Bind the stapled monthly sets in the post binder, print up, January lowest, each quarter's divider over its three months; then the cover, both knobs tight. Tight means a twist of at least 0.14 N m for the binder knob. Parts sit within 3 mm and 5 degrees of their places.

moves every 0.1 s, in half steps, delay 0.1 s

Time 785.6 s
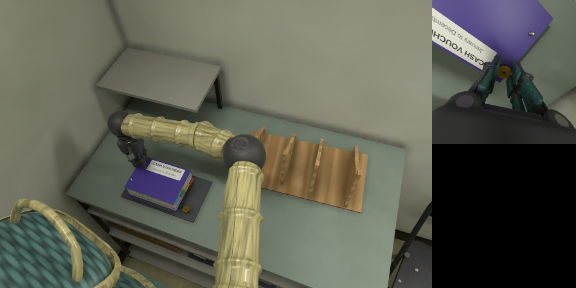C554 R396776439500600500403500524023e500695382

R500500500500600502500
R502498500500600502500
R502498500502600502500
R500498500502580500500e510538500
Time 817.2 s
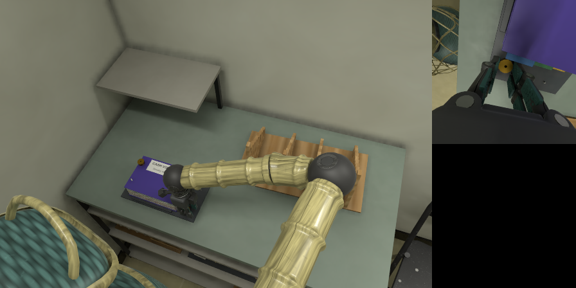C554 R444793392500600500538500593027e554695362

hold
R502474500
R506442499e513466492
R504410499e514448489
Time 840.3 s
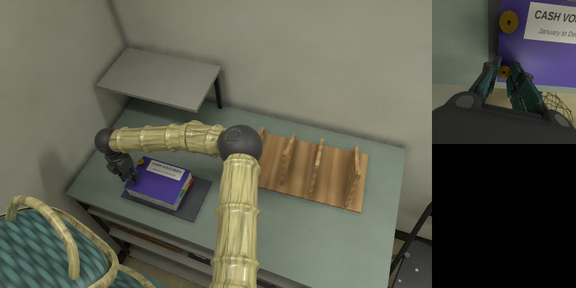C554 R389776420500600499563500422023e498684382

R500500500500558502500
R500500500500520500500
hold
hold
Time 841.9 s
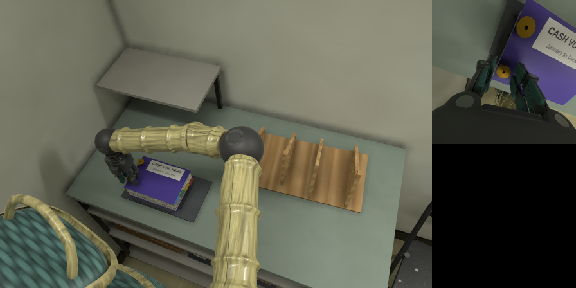C554 R389776420500600500600500501038e499687382

R498500500500400500500e504506499
R500500500502400500500e504506499
R500500500502400498500e502506500
R500498500500400498500e504508499
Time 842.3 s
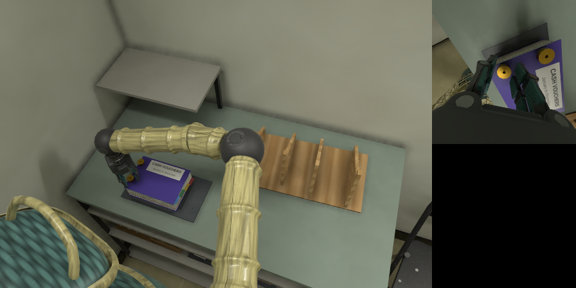C554 R389776420500600500571500570038e499689382

R500498500500402500500e504506499
R500502500502402500500e504508501
R500498500502400500500e502506500
R500498500502400498500e502502500
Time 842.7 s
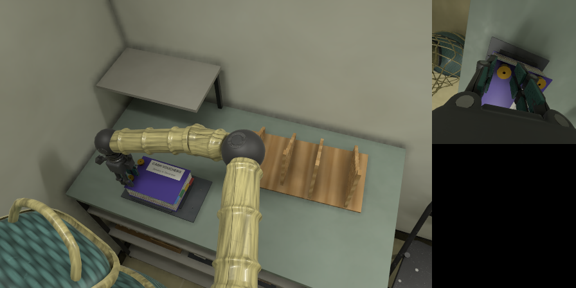C554 R389776420499600500513500599038e500690382

R500504498500400498500e504512499
R498498502500400500500
R500504498500400500500e504506499
R500498500502402500500e504510501
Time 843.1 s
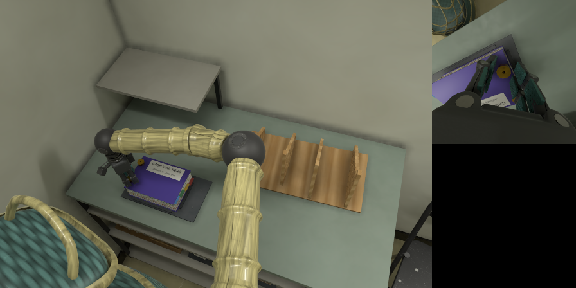C554 R388776420499600500441500580038e500691382

R500500500502402500500e502510502
R500500500502400500500e500504502
R500500500500422500500
R500498500500464500500
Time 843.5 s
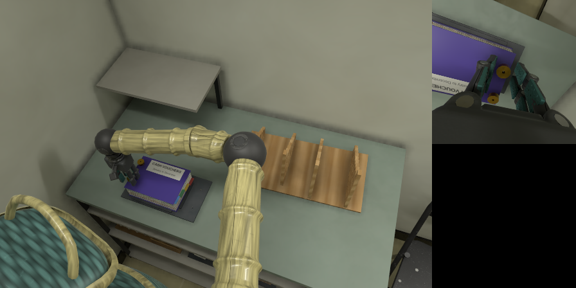C554 R388776420499600500401499515038e501693382

hold
hold
hold
R500500500500500500481
hold
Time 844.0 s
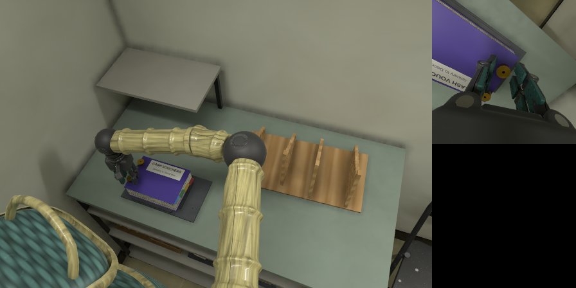C554 R388776420499600500401499511035e501692382

hold
hold
R498500500500524500500e498502500
R500500500500564500494e500502500
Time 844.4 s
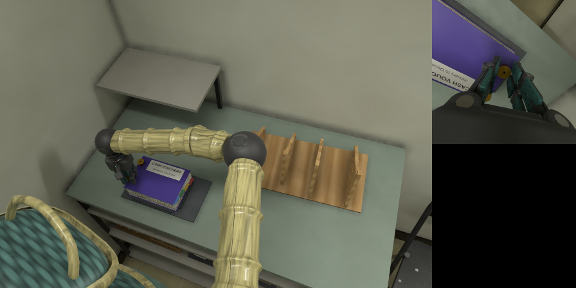C554 R389776420499600500402499518025e501692382

R500500500500592500500
R500500500498600500500e496496501
R500500500498602500500e498502500
R500500500500602502500e502498500
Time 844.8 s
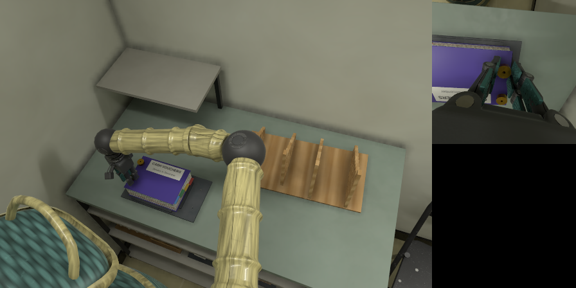C554 R389776420500600500439500579025e500692382

R500500500500602502500e500494500
R500500500500602500500e496496501
R500500500500586500500
R502500500498558500500
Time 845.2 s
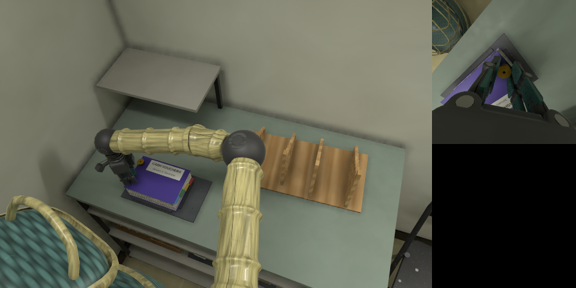C554 R389776420500600500507500600024e500690382

R502500500498540500500e498498500
R502500500500534500500
R500498500500534500500e500502500
R500500500500534500500
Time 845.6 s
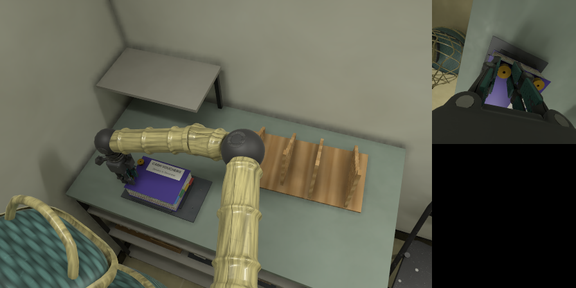C554 R389776420500600500532500595024e500690382

R500500500500548500500e498500500
R500500500500574500500
R500500500500594500500e498496500
R500500500498600500500
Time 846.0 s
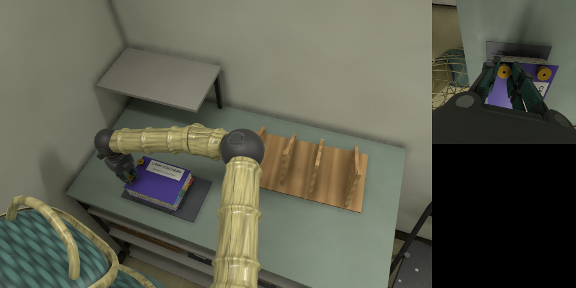C554 R389776420500600500571500570024e499689382

R500500500498602502500e498496500
R500500498500602502500e500498500
R500498498500602502500
R500498498498602500500e496490501
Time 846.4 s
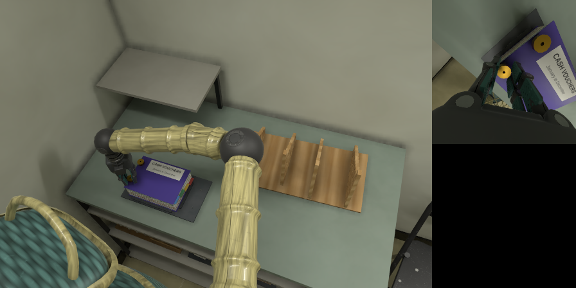C554 R389776420500600500600500490024e499687382

R500498498498602500500
R500500498498600502500e500492498
R500498498500600502500e502492498
R500498498500602500500e500492500
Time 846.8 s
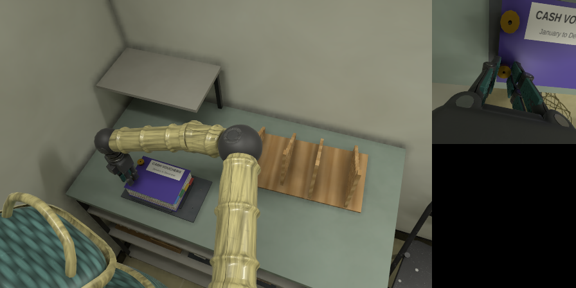C554 R389777420499600499572500430024e498685382

R500498498498578500500
R500498498500538500500
R500498498500510500500
hold
